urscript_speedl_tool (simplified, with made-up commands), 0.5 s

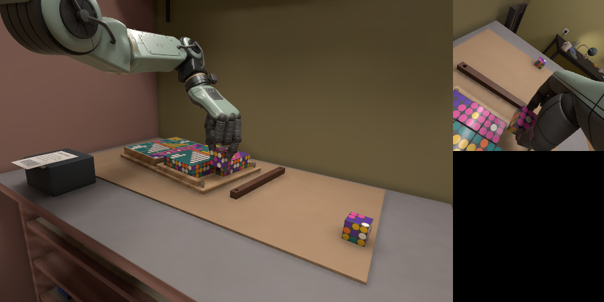R -6 197 670, 0 100 0, 75 0 -66, 20, tips 20 30 148, 20 83 150, 8 54 76, -13 52 68. Base. Camera 296, 1 28 96, 100 -4 0

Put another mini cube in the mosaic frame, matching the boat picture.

speedl(in_tool([0.004, 0.000, 0.067, -0.02, -0.01, 0.02]), a=5)
rq_move(244)
set_thumb([0.000, -0.007, 0.001])
set_index([-0.002, 0.005, 0.002])
set_middle([0.000, 0.000, 0.000])
set_ring([0.000, 0.000, 0.000])
set_base([0.000, 0.000, 0.000])
